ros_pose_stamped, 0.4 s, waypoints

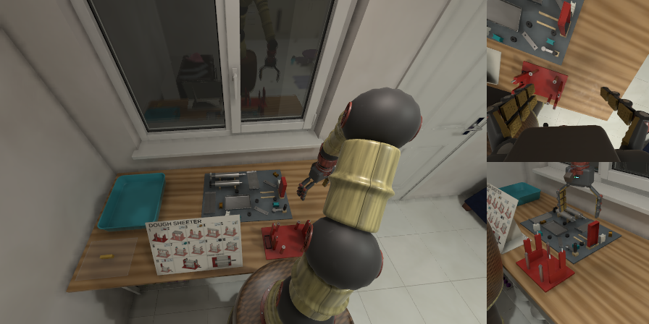R 363 -385 297, 0 0 -100, 0 -100 0, 132. Base. Camera 45 151 1089, 60 -31 -74, -46 -89 0
pose: {position: {x: 0.3633, y: -0.3850, z: 0.2973}, orientation: {x: -1.000, y: 0.000, z: 0.001, w: 0.001}}
gripper: {position: 0.1319}
base: {forward: 0.0000, left: 0.0000, turn_left: 0.000}

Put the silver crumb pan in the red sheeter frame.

pose: {position: {x: 0.3763, y: -0.3710, z: 0.3092}, orientation: {x: -1.000, y: -0.029, z: 0.002, w: 0.002}}
gripper: {position: 0.1050}
base: {forward: -0.0001, left: -0.0001, turn_left: 0.000}
